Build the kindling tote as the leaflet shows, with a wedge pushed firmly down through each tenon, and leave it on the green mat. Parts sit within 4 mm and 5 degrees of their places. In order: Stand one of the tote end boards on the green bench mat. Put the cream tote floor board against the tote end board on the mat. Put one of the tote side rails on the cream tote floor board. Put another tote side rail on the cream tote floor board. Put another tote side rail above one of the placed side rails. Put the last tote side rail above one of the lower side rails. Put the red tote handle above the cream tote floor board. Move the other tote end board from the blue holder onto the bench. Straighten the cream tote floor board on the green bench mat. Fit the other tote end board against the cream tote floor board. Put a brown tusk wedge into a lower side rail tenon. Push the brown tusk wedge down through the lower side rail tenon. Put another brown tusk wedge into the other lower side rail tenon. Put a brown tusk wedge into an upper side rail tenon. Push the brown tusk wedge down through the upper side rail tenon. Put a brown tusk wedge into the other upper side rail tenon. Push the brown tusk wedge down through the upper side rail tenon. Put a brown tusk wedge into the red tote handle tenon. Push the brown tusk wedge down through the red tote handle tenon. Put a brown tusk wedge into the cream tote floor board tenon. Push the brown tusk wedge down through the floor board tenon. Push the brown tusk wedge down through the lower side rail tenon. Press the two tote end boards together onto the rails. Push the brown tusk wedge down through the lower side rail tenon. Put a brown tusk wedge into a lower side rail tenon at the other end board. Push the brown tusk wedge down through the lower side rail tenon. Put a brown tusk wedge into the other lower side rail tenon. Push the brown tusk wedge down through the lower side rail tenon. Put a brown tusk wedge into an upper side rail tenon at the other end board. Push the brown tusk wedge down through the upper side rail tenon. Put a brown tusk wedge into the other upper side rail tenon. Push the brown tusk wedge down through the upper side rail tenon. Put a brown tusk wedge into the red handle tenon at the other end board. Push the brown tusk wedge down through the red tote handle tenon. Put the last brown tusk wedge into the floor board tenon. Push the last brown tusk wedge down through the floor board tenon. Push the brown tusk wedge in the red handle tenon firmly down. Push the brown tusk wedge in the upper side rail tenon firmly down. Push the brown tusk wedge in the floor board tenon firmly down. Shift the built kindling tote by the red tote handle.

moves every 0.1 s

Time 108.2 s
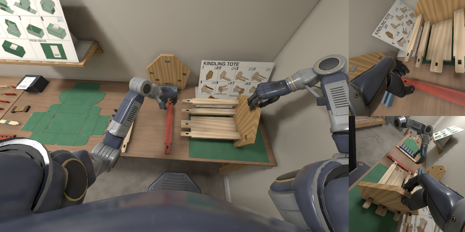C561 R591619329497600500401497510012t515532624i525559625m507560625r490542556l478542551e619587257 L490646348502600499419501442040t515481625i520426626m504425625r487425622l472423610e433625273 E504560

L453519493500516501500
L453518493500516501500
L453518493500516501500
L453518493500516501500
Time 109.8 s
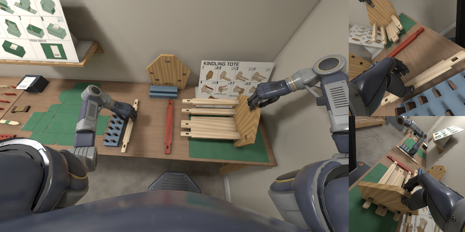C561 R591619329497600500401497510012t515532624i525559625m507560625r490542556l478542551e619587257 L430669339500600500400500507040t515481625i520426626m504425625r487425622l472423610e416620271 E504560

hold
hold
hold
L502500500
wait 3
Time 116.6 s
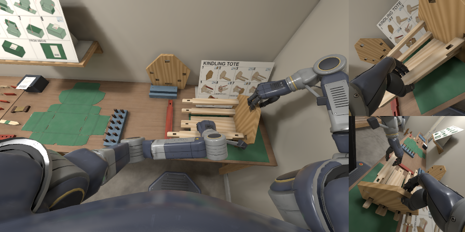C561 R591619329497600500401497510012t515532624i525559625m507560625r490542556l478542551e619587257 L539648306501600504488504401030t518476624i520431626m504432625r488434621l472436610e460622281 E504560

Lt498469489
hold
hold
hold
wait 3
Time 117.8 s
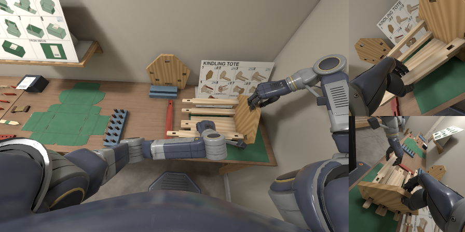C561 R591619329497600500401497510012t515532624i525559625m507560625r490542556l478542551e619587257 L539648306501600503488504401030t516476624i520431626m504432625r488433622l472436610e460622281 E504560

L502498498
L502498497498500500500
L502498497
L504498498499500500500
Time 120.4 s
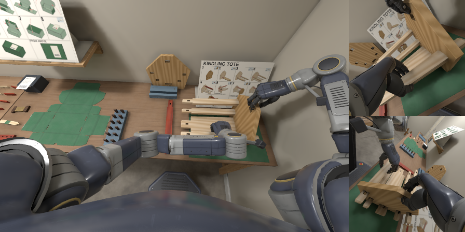C561 R591619329497600500401497510012t515532624i525559625m507559625r490542556l478542551e619587257 L556649305505600500486501401030t516476624i520431626m504432625r488433622l472436610e474616285 E504560

hold
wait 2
Lt503477493i500512497m500507498r500504499
Lt501492498i500504499m500502499r500501500
Lt500501500i500499500m500499500r500499500l500499500
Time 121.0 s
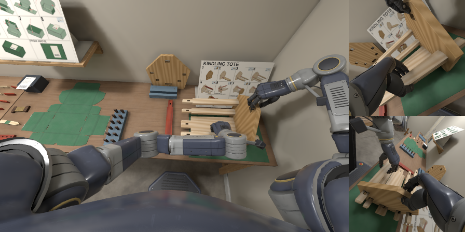C561 R591619329497600500401497510012t515532624i525559625m507559625r490542556l478542551e619587257 L556649305505600500486501401031t516477624i520431626m503431625r488432622l472436610e473616285 E504560

Lt499502500i500498500m500498500r500498500l500497500
Lt500503500i500497500m500497500r500496500l500496500
Lt500503500i500496500m500496500r500495500l500495500
Lt500507500i500493499m500492500r500492500l500488500
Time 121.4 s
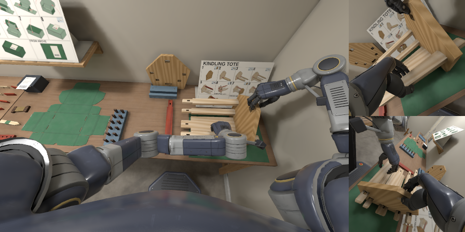C561 R591619329497600500401497510012t515532624i525559625m507560625r490542556l478542551e619587257 L557649305505600500486501401038t516480624i520427626m503428625r488428622l472432610e473616285 E504560

L499500500t499505500m501495500l500488500
Lt499502500i501497500
Li501500500
L500499500
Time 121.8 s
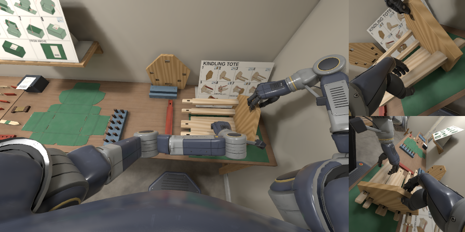C561 R591619329497600500401497510012t515532624i525559625m507560625r490542556l478542551e619587257 L556649305505600500486501401047t515485624i521422626m504423625r488422622l472420610e473616285 E504560

L499494500
L497488500500501500500
L492484503500505500500
L486484507500509500500
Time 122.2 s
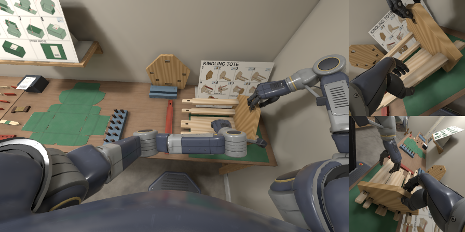C561 R591619329497600500401497510012t515532624i525559625m507560625r490542556l478542551e619587257 L556645305505600500484501401046t515484624i521423625m504423625r488422622l472420610e472616286 E504560

L479490510501513500500
L474496512501516500500
L473499513500518501500e463511498
L473500513500518501500e465509496
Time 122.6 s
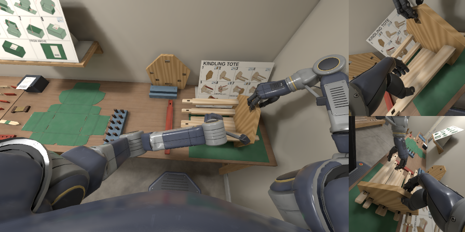C561 R591619329497600500401497510012t515532624i525559625m507560625r490542556l478542551e619587257 L546642310505600500463501407046t515484624i521423625m504423625r488422622l472420610e458620286 E504560

L473500513501517501500e467509491
L473499513501517500500e469507489
L474500512500517500500e472506488
L473502513500517501500
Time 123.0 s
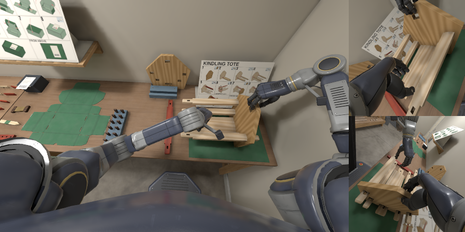C561 R591619329497600500401497510012t515532624i525559625m507560625r490542556l478542551e619587257 L534641316504600499440502420046t515484624i521423625m504423625r488422622l472420610e444623281 E504560

L473506513501517501500
L473511513501517501500
L473516513500518501500
L473519513500518501500
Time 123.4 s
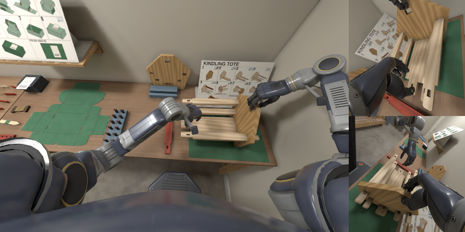C561 R591619329497600500401497510012t515532624i525559625m507560625r490542556l478542551e619587257 L521646323503600499419501442046t515484624i521423625m504423625r488422622l472420610e435625274 E504560

L473521513501517501500
L473521513501517501500
L473520513501518501500
L473520513501518501500e485493507
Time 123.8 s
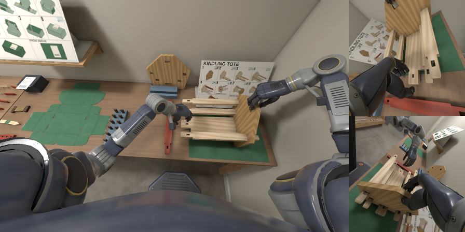C561 R591619329497600500401497510012t515532624i525559625m507560625r490542556l478542551e619587257 L510654328502600500407501462046t515484624i521423625m504423625r488422622l472420610e429625272 E504560

L473520513500517501500
L473520513500517501500
L475519513501517501500
L477517512501516501500
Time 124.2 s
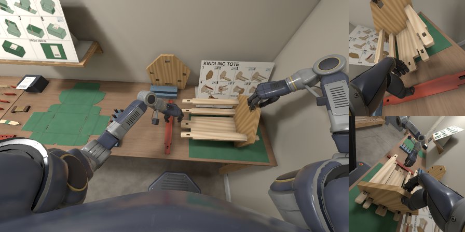C561 R591619329497600500401497510012t515532624i525559625m507560625r490542556l478542551e619587257 L498663334500600500401500488046t515484624i521423625m504423625r488422622l472420610e424621276 E504560

L483513508500512500500
L489508505500507500500
L495503502
hold
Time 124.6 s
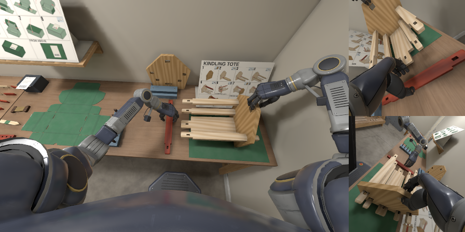C561 R591619329497600500401497510012t515532624i525559625m507560625r490542556l478542551e619587257 L491668338500600500400500504046t515484624i521423625m504423625r488422622l472420610e423619279 E504560

hold
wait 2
L501501499
hold
L501500499
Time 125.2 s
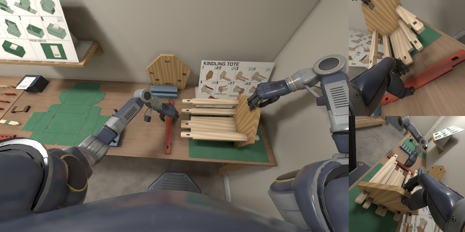C561 R591619329497600500401497510012t515532624i525559625m507560625r490542556l478542551e619587257 L491669338500600500400500504046t515484624i521423625m504423625r488422622l472420610e423619279 E504560

hold
L501499499500501500500
L501501499
L500507500
L500513499
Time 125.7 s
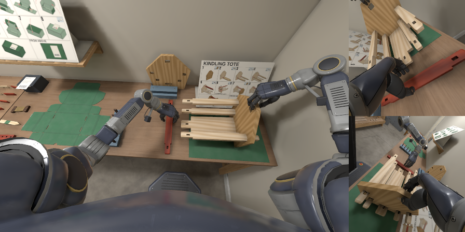C561 R591619329497600500401497510012t515532624i525559625m507560625r490542556l478542551e619587257 L491670338500600500400500505046t515484624i521423625m504423625r488422622l472420610e423620279 E504560

L500519498
L500524498500500501500
L501521499
L501515499
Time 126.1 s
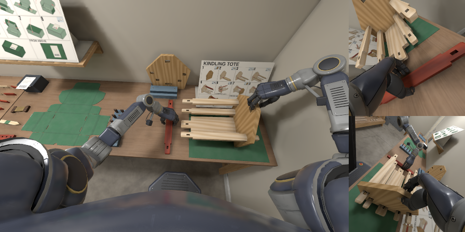C561 R591619329497600500401497510012t515532624i525559625m507560625r490542556l478542551e619587257 L491679337499600500400499505046t515484624i521423625m504423625r488422622l472420610e425621278 E504560

L501509499
L501505499
hold
L501500500
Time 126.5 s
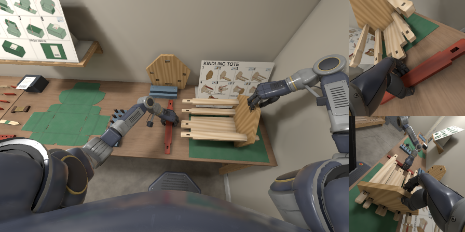C561 R591619329497600500401497510012t515532624i525559625m507560625r490542556l478542551e619587257 L492682337499600500400499505046t515484624i521423625m504423625r488422622l472420610e426621278 E504560

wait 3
Lt500499500
Li500505500m500505500r500505500l500503500
hold
Li500505500m500505500r500506500l500503500
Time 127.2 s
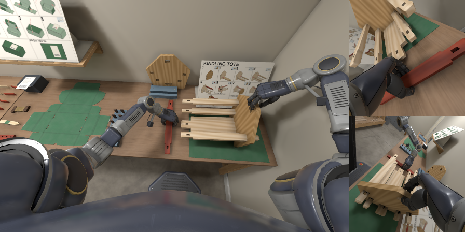C561 R591619329497600500401497510012t515532624i525559625m507560625r490542556l478542551e619587257 L492682337499600500400499505042t515484625i521427625m504427625r488427622l472423610e426621278 E504560

Li500505500m500505500r500506500l500504500
Li500505500m500505500r500506500
Li500506500m500501500r500503500l500504500
Lt501491499i500503499m500501499r500502499l501507500
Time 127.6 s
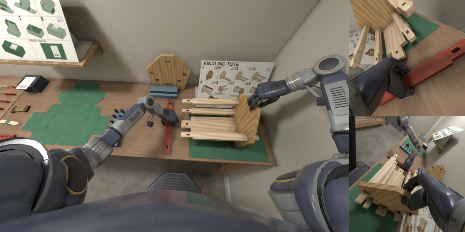C561 R591619329497600500401497510012t515532624i525559625m507560625r490542556l478542551e619587257 L492682337499600500400499505040t515485625i521431626m504430626r488431622l472426610e426621278 E504560

Lt502477496i499507498m500503499r500503499
Lt503466491i499513495m500507497r500504499
Lt503466490i499516495m500508497
L500498499t502466490i500519495m500511497r500506498l500503500
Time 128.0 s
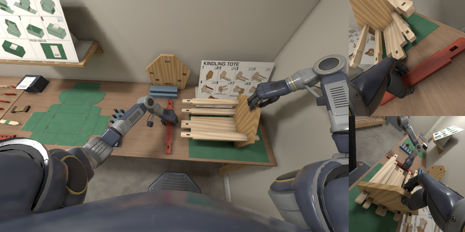C561 R591619329497600500401497510012t515532624i525559625m507560625r490542556l478542551e619587257 L492682337499600500400499505036t516481624i521430625m504430625r487431622l473432610e426621278 E504560

L500494499
L501486499e495497502
L502476500500499500500r501505499e493496503
L503466500500497500500e494497503
